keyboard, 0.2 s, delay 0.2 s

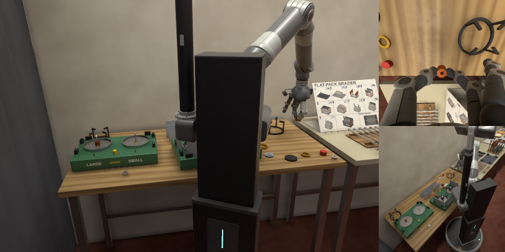R 579 524 1468, 0 100 3, -12 -3 99, 17, tips 0 -21 176, 30 103 173, 0 19 178, -30 101 174. Base. Camera 656, -1 36 93, 100 3 0

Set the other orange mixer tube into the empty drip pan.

> a44 r14 s8 x15 index 0 -1 1 ring 0 -2 1
